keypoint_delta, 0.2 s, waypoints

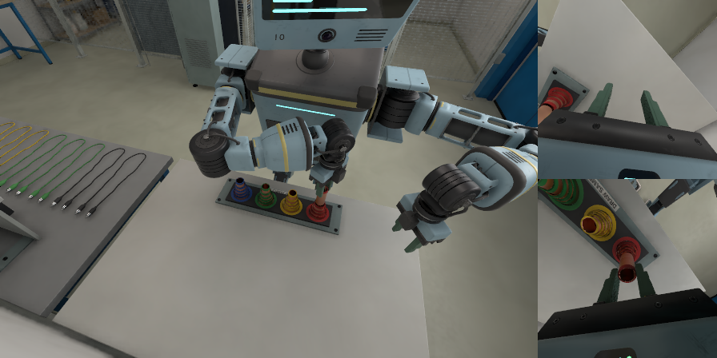R 168 585 466, 1 100 1, 74 -1 67, 29. L 350 574 296, -1 100 0, 20 0 -98, 51. Base. Camera 727, 0 75 66, 100 0 0

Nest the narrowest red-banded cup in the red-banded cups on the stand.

R500508500507501507492501493 L500500500 B500500500
